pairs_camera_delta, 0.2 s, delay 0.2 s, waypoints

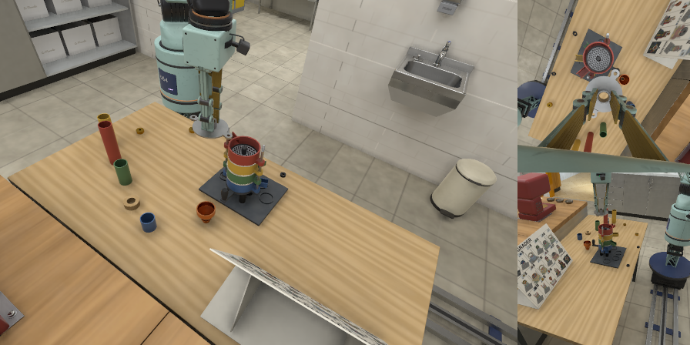R -129 -146 782, -12 71 70, -24 66 -71, 33. Base. Camera 774, 11 -71 -70

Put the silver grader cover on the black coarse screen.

position x=+84 y=-8 z=-1 rotation rx=-0.2 ry=+0.8 rz=+0.2 grip=-12 | base forward=+0 left=-1 turn_left=+0.0
